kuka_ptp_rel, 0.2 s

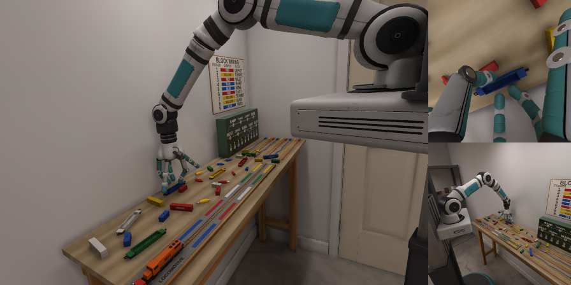R joints -28 61 78 0 42 0, 612 293 49, -1 0 -100, 89 46 -1, 29, tips 0 -22 146, 110 -35 132, 13 18 147, -13 18 146, -113 -37 129. Torso joints 822. Base. Camera -109 619 370, 78 -57 -24, -60 -79 -9

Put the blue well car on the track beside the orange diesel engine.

PTP_REL {A1 0.87, A2 2.29, A3 -2.99, A4 0.13, A5 0.45, A6 3.51}
GRIP(29.1)
